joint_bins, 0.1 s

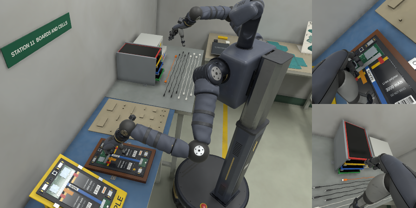R joints 109 27 -85 110 -106 93 -98, 504 -38 378, 0 0 -100, 100 0 0, 96, tips 15 -12 123, 21 106 124, 4 106 125, -13 107 122, -28 104 102. L joints -39 36 53 106 50 -70 4, 250 617 49, -12 -8 -99, -84 -53 15, 43, tips 15 -7 119, 15 -87 120, 7 -43 74, -10 -40 66, -21 -39 60. Torso joints 689. Base. Camera -428 1020 957, 57 -55 -61, -67 -74 5

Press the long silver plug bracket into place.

128 128 128 128 128 128 128 255 128 128 128 128 128 128 128 128 128 128 128 128 128 128 128 129 128 126 127 126 129 128 114 128 128 128 128 128 128 128 128 128 128 128 128 128 128 128 128 128 128 128
